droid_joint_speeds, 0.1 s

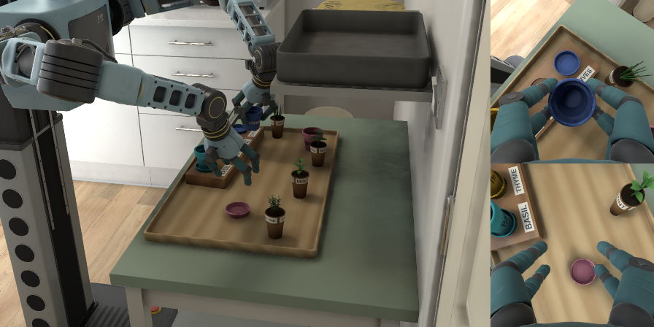R joints 104 44 -123 109 -84 38 -99, 476 -87 97, 17 42 -89, 93 -36 0, 64, tips 19 -40 131, 19 40 131, -19 40 131, -19 -41 131. L joints 105 24 -127 86 -72 93 89, 446 224 113, -31 42 -85, 80 60 0, 36, tips 19 26 130, 19 -26 130, -19 -27 131, -19 27 130. Torso joints 680. Base. Camera 768 -1251 712, -20 87 -45, 98 22 -2

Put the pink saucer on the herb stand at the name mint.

[-0.15, -0.09, 0.02, -0.28, 0.14, 0.17, -0.47, 0.42, 0.000, 0.000, 0.000, 0.000, 0.000, 0.000, 0.000, 0.000, 0.000, 0.000, 0.000, 0.000, 0.02, 0.53, -0.07, 0.16, 0.34, -0.10, 0.95, 0.81, 0.000, 0.000, 0.000, 0.000, 0.000, 0.000, 0.000, 0.000, 0.000, 0.000, 0.000, 0.000, 0.000, 0.000, 0.000, 0.00]
